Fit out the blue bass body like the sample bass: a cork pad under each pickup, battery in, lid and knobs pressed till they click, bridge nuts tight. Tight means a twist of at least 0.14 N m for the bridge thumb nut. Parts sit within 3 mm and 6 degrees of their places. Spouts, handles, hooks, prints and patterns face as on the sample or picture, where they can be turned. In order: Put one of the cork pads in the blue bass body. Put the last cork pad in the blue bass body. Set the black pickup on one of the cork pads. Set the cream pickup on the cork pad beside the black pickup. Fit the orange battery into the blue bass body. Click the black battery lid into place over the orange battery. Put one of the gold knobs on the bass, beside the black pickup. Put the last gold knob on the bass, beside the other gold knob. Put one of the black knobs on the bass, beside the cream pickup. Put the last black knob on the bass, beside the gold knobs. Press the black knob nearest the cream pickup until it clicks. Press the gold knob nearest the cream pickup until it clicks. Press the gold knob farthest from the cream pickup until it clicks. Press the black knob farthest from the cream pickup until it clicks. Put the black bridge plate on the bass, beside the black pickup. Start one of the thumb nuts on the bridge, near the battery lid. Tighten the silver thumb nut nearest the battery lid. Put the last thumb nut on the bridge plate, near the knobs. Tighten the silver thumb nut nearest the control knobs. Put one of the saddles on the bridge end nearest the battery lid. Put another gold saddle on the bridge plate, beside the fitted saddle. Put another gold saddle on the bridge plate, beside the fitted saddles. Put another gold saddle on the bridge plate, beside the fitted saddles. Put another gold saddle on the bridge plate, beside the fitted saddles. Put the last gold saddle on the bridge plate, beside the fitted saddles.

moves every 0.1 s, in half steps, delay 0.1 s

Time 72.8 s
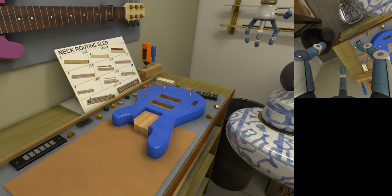C527 R626540467500600499401501512085t500444647i542524647m458524647e639469388

R452542513501592502500t500508499i494497495
R454540514502594499500t500509499i496498494m504497494
R452542513502596499500t500511493i498499496m502499496
R452542513501600502500t500507496i499499499m502499499
R452540513501600502500t500504501i494497497m506497498
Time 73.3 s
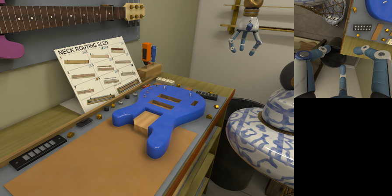C527 R613551471501600500439501579063t500457645i532519639m468518639e628468394

R452540513503600501500t500502498i500500499m500500499
R452542513503600501500t500503497i499499499m501500499
R452542513501600502500t500505496i498498500m502499499
R452542515501598502500t500501496i501501500m498501500
R452542515503596501500t500500498
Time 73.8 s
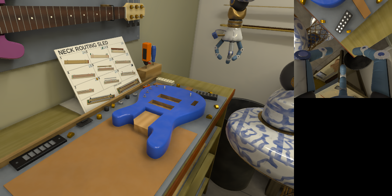C527 R599564475500600499538501592053t500464640i530517638m471517637e617469402

R452540513503594501500
R452540513501592502500m499501501
R452542513500590500500e440518522
R452542515502586499500
R452542513503580501500
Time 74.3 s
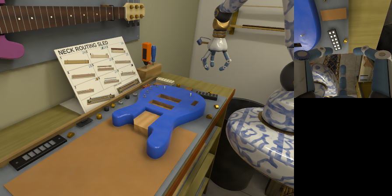C527 R585575479501600499595500530057t500463638i531518638m468519638e602473410

R453542513503576501500
R454542514503572501500
R454544514501568502500
R455546512501560502500
R457546511501546502500
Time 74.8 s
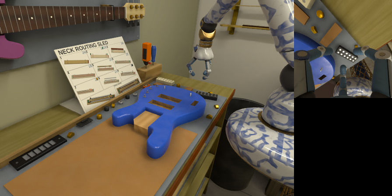C527 R574586483500600500595500469057t500463638i531518638m468519638e586481415

R462542512503530501500
R469538509502514499500
R479532506500504500500
R489524504
R494516502
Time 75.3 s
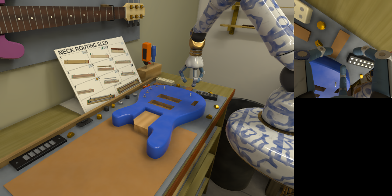C527 R564598486500600500584499446057t500463638i531518638m468519638e576489419

R498514501
R500514500
R502510499
R502506499
R500504500
